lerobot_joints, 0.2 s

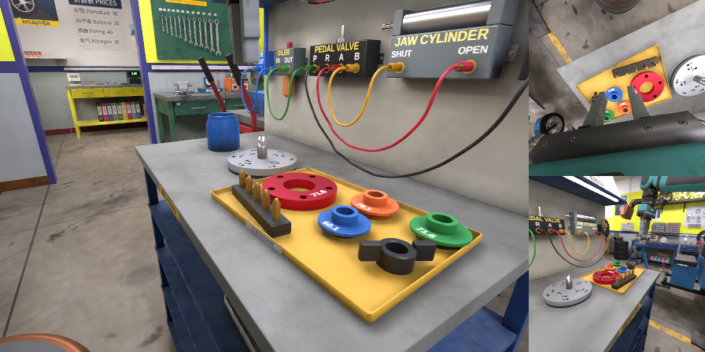R joints 16 1 75 1 101 -16, 628 -163 283, 4 0 -100, 0 100 0, 37. Camera 503 -564 262, 33 88 -34, 93 -36 0
{"j1.pos": 16.3, "j2.pos": 1.0, "j3.pos": 75.4, "j4.pos": 0.9, "j5.pos": 101.2, "j6.pos": -16.1, "grip.pos": 34}

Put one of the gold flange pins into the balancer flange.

{"j1.pos": 13.7, "j2.pos": -4.1, "j3.pos": 84.6, "j4.pos": 2.4, "j5.pos": 88.8, "j6.pos": -13.0, "grip.pos": 26}
